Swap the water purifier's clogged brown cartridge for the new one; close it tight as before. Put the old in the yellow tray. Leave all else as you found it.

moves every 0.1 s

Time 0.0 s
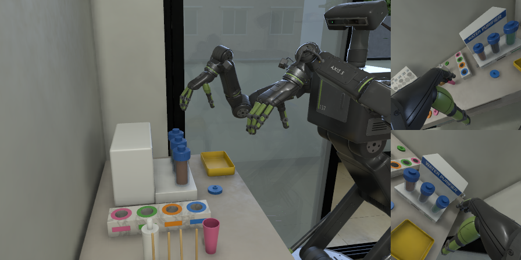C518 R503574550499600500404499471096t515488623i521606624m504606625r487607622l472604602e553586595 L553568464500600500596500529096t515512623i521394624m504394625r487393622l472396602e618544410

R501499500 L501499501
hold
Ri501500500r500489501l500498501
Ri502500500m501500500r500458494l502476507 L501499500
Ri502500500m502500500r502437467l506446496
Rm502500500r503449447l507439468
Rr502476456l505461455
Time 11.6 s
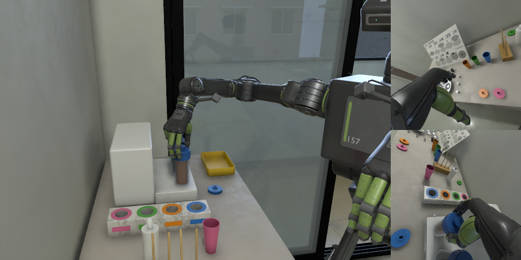C518 R489597487500600500465500406050t515514624i524579625m506580625r490542557l478541551e552559558 L571568354500600499579500562096t515512623i521394624m504394625r487393622l472396602e651544326

R502499498500447500500
R502499498500446500500
R502498498500446499500
R502498497500447499500e466476463
R502498497500447499500
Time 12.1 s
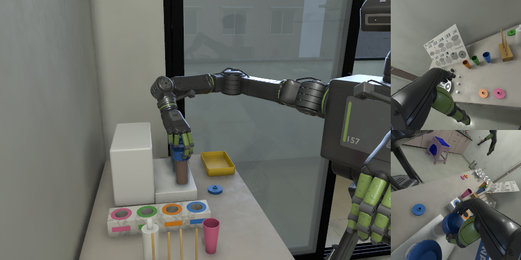C518 R489597487500600499558500419050t516514624i524579625m506580625r490542556l478541551e534549543 L571568354500600499579500562096t515512623i521394624m504394625r487393622l472396602e651544326

R502498498501447500500i498483497m500484496r500501499
R502498498501447500500
R502498498500447499500e480489464
R503498498500446499500
R503498498501447500500e490484474
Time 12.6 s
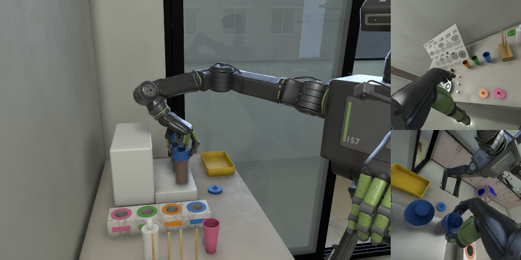C518 R489597487499600499600501503051t517514624i524579625m506580625r490543556l478541551e523542525 L571568353500600499579500562096t515512623i521394624m504394625r487393622l472396602e651544326

R503498498501452499500t499539489e494479478
R503498498502461499500
R503498498501473500500e498491491
R503498498501487500500
hold
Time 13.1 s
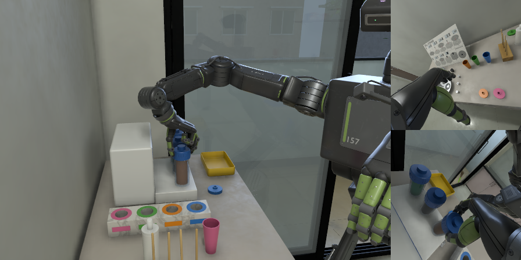C518 R489597487500600499581501558050t517514624i524580625m506580625r490543556l478541551e522536520 L571568353500600499579500562096t515512623i521394624m504394625r487393622l472396602e651544326

Rt497538489i498481497
hold
R502498499500500500500
hold
hold
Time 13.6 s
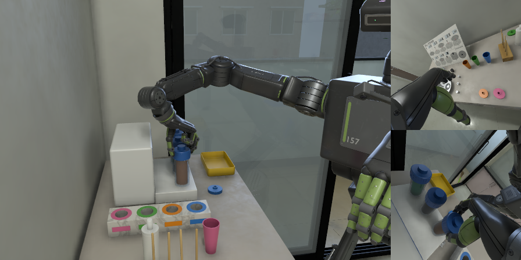C518 R489597487500600498581501558051t516515624i524580625m506581625r490543556l478541551e522536520 L571568353500600499579500562096t515512623i521394624m504394625r487393622l472396602e651544326

hold
Rt498524495i499488498m500489497
R503498498502500500500t500504500i500498500m500498500
R503498498502502500500t500498500i500502500m500502500
R503498499502507500500t500496500i499504500m500503500
R502498500501518500500t499491500i499507500m500507500r500499501l500499501
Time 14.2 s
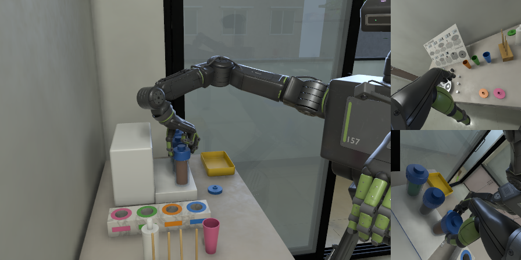C518 R489597486501600499586500551057t517511624i524584626m507584625r490543556l478541551e522536519 L571568353500600500579500562096t515512623i521394624m504394625r487393622l472396602e651544326

R501498501501529501500t498490500i499509500m500508500r500499502l500499504
R501499502501540501500t499495500i500505500m500503500r500498506l500499503e503505510
R501499501501548500500t499500500i500499500r500499504l501499506
R501499501500551500500r500497504
R502499501500551501500t500502500m500499500r500498503l501499504
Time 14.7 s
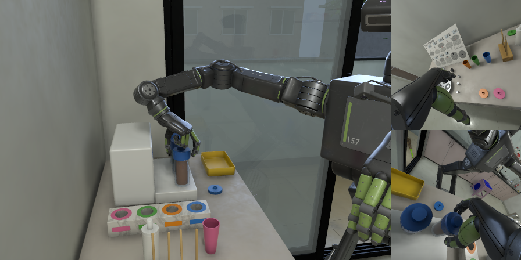C518 R489597486500600500596500472068t515505625i524588626m507588625r490540562l479539558e525540527 L571568353500600500579500562096t515512623i521394624m504394625r487393622l472396602e651544326

R502499500500552501500r500499503l500500502e519519537
R502498500500552500500r500500502
R502499501501552500500r500500502l500500501
R502499500501552501500r500501502
R502499500500552501500
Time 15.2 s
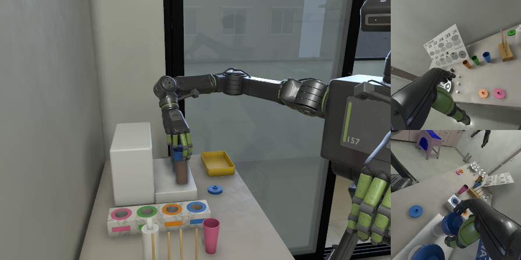C518 R489597487500600501530501405066t515506625i524587626m507588625r490540565l478539560e538551547 L571568353500600500579500562096t515512623i521394624m504394625r487393622l472396602e651544326

R502498500500551500500
R502499499500552500500e531525522
R501499499500552500500
R501498499500550501500
R501499500500548501500e514508507
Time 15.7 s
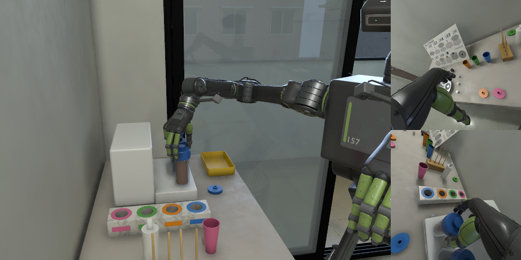C518 R489597487500600500447500415066t515506625i524587626m507588625r490540566l478539560e553562559 L571568353500600500579500562096t515512623i521394624m504394625r487393622l472396602e651544326

R501499500500548500500
R501499500500548500500
R501499500501548500500
R501499499501549501500
R500498499500551501500
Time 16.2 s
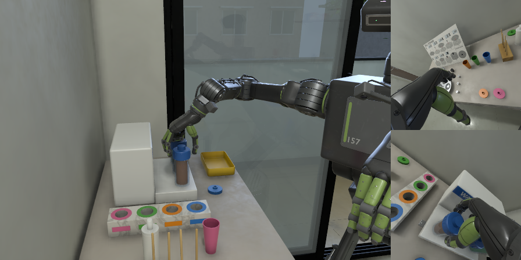C518 R489597487500600500400500497066t515506625i524587626m507588625r490540566l478539560e550559557 L571568353500600499579500562096t515512623i521394624m504394625r487393622l472396602e651544326

R500498499500552501500
R500498500501552500500
R501499500501552500500e463473462 Le500501500
R501499500501553500500
R501497501501553500500e472476460
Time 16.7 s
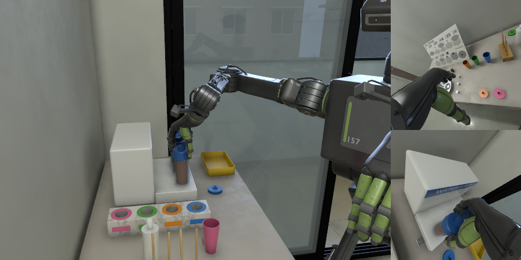C518 R489597486499600499434500575066t515506625i524587626m507588625r490540566l478539560e532546540 L571568353500600500579500562096t515512623i521394624m504394625r487393622l472396602e651544326

R502499500501553499500e477479462
R501498500501552500500e483476465
R501498500501547500500e489479472
R501497500500538500500e493485479
R502498500500525500500
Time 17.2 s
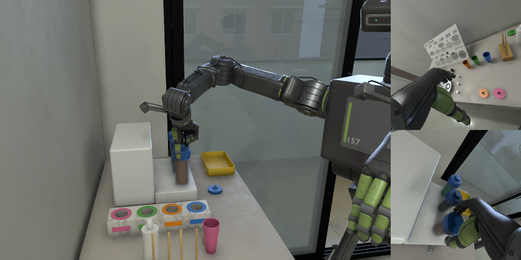C518 R489597486500600500521500598066t515506625i524587626m507588625r490540566l478539560e524536523 L571568353500600500579500562096t515512623i521394624m504394625r487393622l472396602e651544326

hold
R501499501500502500500
hold
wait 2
Rt500504500i500496500m500495500
hold
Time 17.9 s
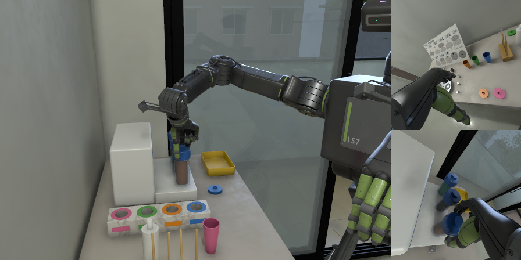C518 R489597487500600500526500597065t515507625i524587626m507587625r490540566l478539560e523535522 L571568353500600500579500562096t515512623i521394624m504394625r487393622l472396602e651544326

Rt500504500i500496500m500495500
R502499500500499500500t500504500i500496500m500495500
R502499500500497500500t500504500i500495500m500495500
R501499500500493501500t500504500i500495500m500500499
R501499499500484501500i500499500m500498500
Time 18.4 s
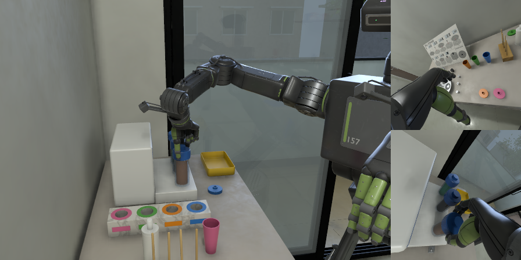C518 R489597487500600500521500598055t515511625i524581626m506581626r490540566l478539560e524536523 L571568353500600500579500562096t515512623i521394624m504394625r487393622l472396602e651544326

R501498499500474500500t500512499i499496500m500494499r500500498l500500498
R501498500499462499500t501519497i499491499m500489498r500500497l501500497e509500517
R501499500499453500500t501521496i499489498m500488497
R501499500500449500500t501522496i499488498m500487497r500500497l501501497
R501499499500448500500m500487497r500500497
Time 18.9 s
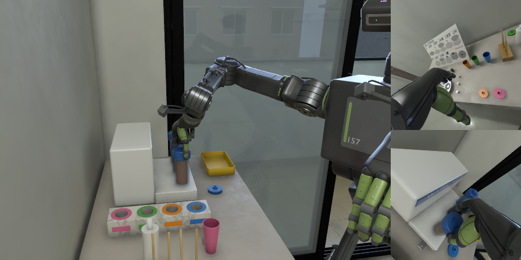C518 R489597487500600500450500587052t515514624i524580625m506581625r490540563l479539557e529539535 L571568353500600500579500562096t515512623i521394624m504394625r487393622l472396602e651544326

R501499499499448500500l500500498
R501499500499448500500r500500497l500500498
R501499500500448500500
R501499499500447499500r500501497l500501498
R501499499500447499500
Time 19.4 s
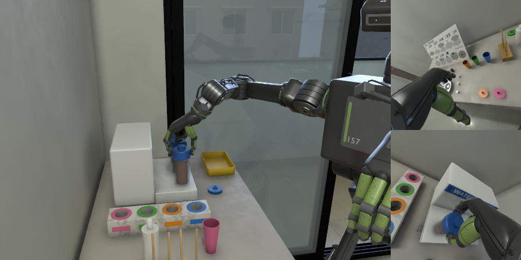C518 R489597487501600500400501507051t515513624i523580625m506580625r491540559l479540553e546559554 L571568353500600500579500562096t515512623i521394624m504394625r487393622l472396602e651544326

R502499499500448500500e529516518
R502499499500450500500m500488498r499501499l500501498
R502499499500451500500
R501499499499451500500
R501499499499452500500r500501499
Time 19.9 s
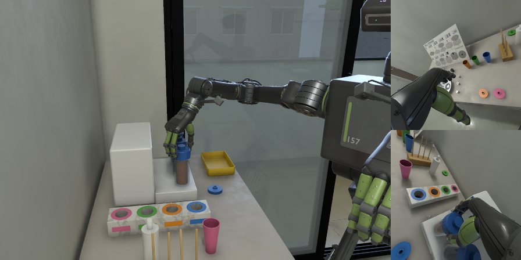C518 R489597487500600500429500430051t515513624i523580625m506580625r490542557l478542551e554563559 L571568353500600500579500562096t515512623i521394624m504394625r487393622l472396602e651544326

R502499499500451499500
R502499499500448499500
R502499499500447500500
R502499499499447500500
R502499499500447500500
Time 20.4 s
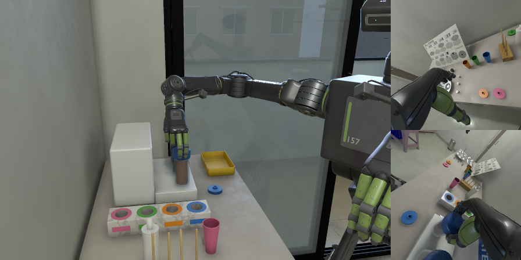C518 R489597487500600500524500403051t516513624i523580625m506580625r490542556l478542551e541553550 L571568353500600500579500562096t515512623i521394624m504394625r487393622l472396602e651544326

R502498499500447500500e466474463
R502498499500447500500
R501498500500447500500
R501498500500448500500
R501498500500447500500t499523496r500501500e481489465
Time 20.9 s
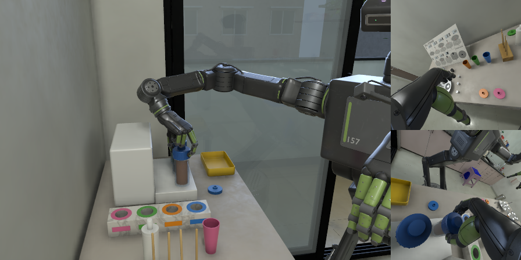C518 R489597487500600500594500466051t516513624i524580625m506579625r490542556l478542551e526543531 L571568353500600500579500562096t515512623i521394624m504394625r487393622l472396602e651544326

R501498499500447500500
R501498499500448500500e491483474
R501498499500453500500e495481480
R501498500501462501500
R501498500501476501500e499493494
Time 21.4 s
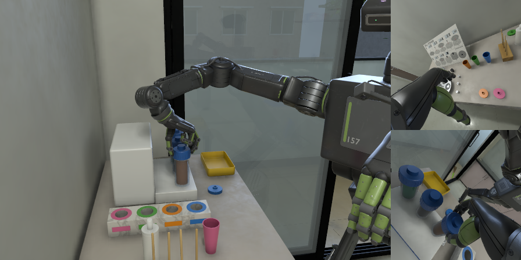C518 R489597487501600500586500551051t516513624i524580625m506580625r490543556l478542551e522537520 L571568353500600500579500562096t515512623i521394624m504394625r487393622l472396602e651544326

R501498499500490501500
R501498499500497501500
Rt498522496i499489499
Rt498521497i499490499
Rt499510499i500495500m500495499
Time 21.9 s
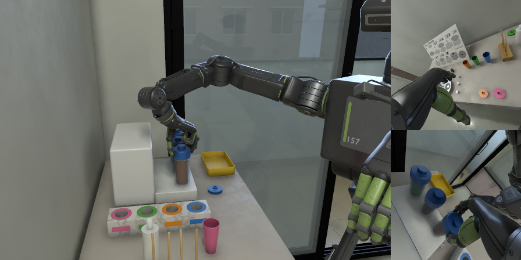C518 R489596487500600500581500559052t515513624i524580625m506580625r490543556l478542551e522535519 L571568353500600500579500562096t515512623i521394624m504394625r487393622l472396602e651544326

Rt501500500i499500500m499500500
R501498500500502500500t500497500i500502500m500502500
R501498500500505500500t500495500i500504500m500504500
R500499500500514501500t500493500i500507500m501507500r500499502l500499502
R501499501501524501500t500495500r500497504l500499503
R501499502501536501500i500503500m500503500r500498506l501497504e502503507
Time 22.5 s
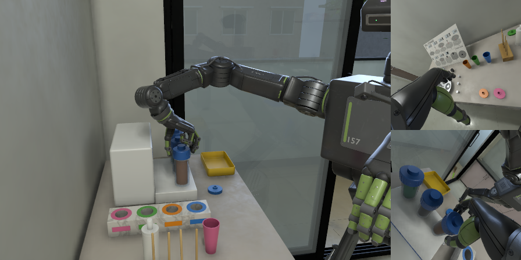C518 R489596486500600500589500546064t516507624i524587626m506586626r490542557l478541552e522537520 L571568353500600500579500562096t515512623i521394624m504394625r487393622l472396602e651544326

R501499501500545501500t499500500r500499505l501499505
R501499501500550501500i500499500r500500504
R501500501500552500500r500500504l500500503e513517530
R501499500500552500500r500500502
R502498500500552500500r500500502l500500502
